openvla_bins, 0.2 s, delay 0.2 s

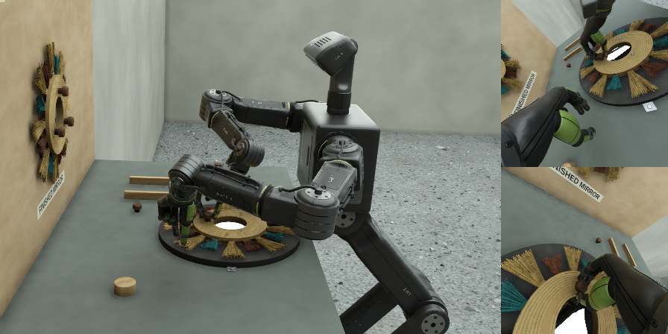R -118 130 1757, -7 95 30, -90 -20 39, 18, tips 13 29 124, 25 63 126, 5 62 125, -10 43 56, -22 42 51. L -167 164 1521, -6 95 31, 32 31 -89, 34, tips 15 -22 125, 24 -71 125, 6 -71 125, -10 -40 66, -21 -39 60. Base. Camera 1580, 6 -95 -31

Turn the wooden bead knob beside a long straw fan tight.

128 128 129 130 96 117 60 126 120 129 129 134 129 128 133 129 128 128 128 128 128 128 128 128 128 128 128 128 90 128 128 128 128 128 128 128 128 128 128 128 128 128 128 128 128 128 128
